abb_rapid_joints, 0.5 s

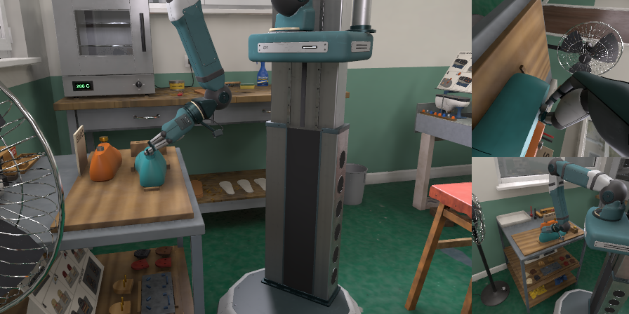R joints 28 72 130 -84 -66, 431 -224 107, 27 -76 -59, 94 33 0, 5, tips 15 33 124, 16 63 125, 7 44 66. Torso joints 832. Base. Camera 1130 513 369, -80 -53 -28, -55 84 -1
MoveAbsJ [27.9,71.8,129.6,-83.5,-66.4], vmax, fine, tool0;
g_MoveTo 5.2;
Set_thumb [15.2,33.0,124.4];
Set_index [15.7,62.7,125.1];
Set_middle [6.6,43.7,65.9];
Set_torso [831.7];
Set_base [0.0,0.0,0.0];

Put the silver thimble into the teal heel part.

MoveAbsJ [27.8,72.1,129.5,-83.6,-66.4], vmax, fine, tool0;
g_MoveTo 14.2;
Set_thumb [14.9,26.2,124.5];
Set_index [15.7,67.4,125.1];
Set_middle [6.6,43.7,66.2];
